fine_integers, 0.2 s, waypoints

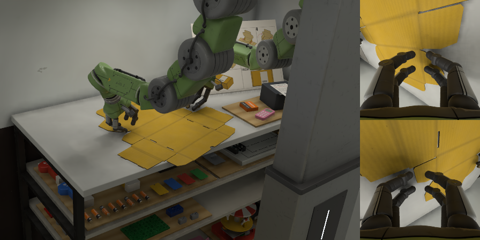R 597 -177 29, 14 50 -85, -9 87 49, 23, tips 18 -21 147, 18 18 146, -18 18 146, -18 -18 146. L 581 121 29, 21 -48 -85, -5 87 -50, 21, tips 19 19 147, 18 -17 146, -18 -17 147, -18 18 147. Base. Camera -690 957 826, 68 -58 -45, -62 -78 8
59672,-17691,2857,-697,28778,7724,2343,1777,-2136,14748,1842,1807,14649,-1842,1805,14649,-1842,-1820,14650,58099,12113,2854,-1549,28472,-7535,2064,1861,1930,14740,1842,-1734,14649,-1842,-1735,14650,-1842,1754,14656,0,0,0

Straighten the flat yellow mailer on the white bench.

59379,-17705,2568,-695,28784,7765,2493,1899,-2222,14767,1842,1831,14657,-1842,1831,14658,-1842,-1848,14659,58061,12059,2662,-1537,28484,-7538,1880,1864,1815,14688,1842,-1808,14676,-1842,-1807,14676,-1842,1765,14676,-10,5,1
